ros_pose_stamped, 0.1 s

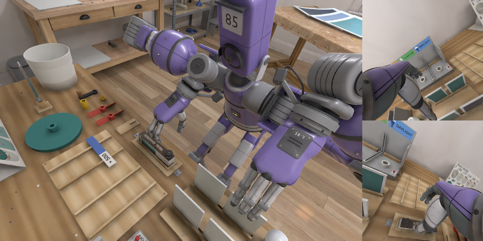R 458 -28 172, 0 0 -100, 96 -29 0, 60, tips 15 9 124, 24 84 125, 6 84 125, -10 40 66. L 499 249 298, 0 0 -100, -100 0 0, 96, tips 15 12 123, 21 -106 124, 4 -106 125, -13 -107 122. Base. Camera 741 256 632, -54 -46 -71, -69 72 7
right_pose: {position: {x: 0.4576, y: -0.0278, z: 0.1719}, orientation: {x: 0.803, y: 0.596, z: 0.001, w: 0.000}}
right_gripper: {position: 0.0601}
right_thumb: {thumb_x: 0.0147, thumb_y: 0.0092, thumb_z: 0.1240}
right_index: {index_x: 0.0238, index_y: 0.0842, index_z: 0.1255}
right_middle: {middle_x: 0.0061, middle_y: 0.0843, middle_z: 0.1254}
right_ring: {ring_x: -0.0099, ring_y: 0.0403, ring_z: 0.0661}
left_pose: {position: {x: 0.4993, y: 0.2488, z: 0.2984}, orientation: {x: 0.708, y: -0.707, z: 0.000, w: 0.000}}
left_gripper: {position: 0.0960}
left_thumb: {thumb_x: 0.0151, thumb_y: 0.0120, thumb_z: 0.1231}
left_index: {index_x: 0.0211, index_y: -0.1057, index_z: 0.1242}
left_middle: {middle_x: 0.0040, middle_y: -0.1062, middle_z: 0.1253}
left_ring: {ring_x: -0.0125, ring_y: -0.1069, ring_z: 0.1215}
base: {forward: 0.0000, left: 0.0000, turn_left: 0.000}

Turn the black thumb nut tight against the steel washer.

finished: true
